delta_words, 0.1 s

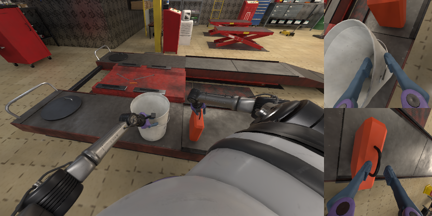R 282 595 522, 44 88 16, 89 -42 -16, 31. L -52 565 424, 52 70 49, 45 26 -85, 32. Camera 860, 0 72 69, 100 0 0

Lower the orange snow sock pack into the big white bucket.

R right 0 close 31 L right 0 close 32
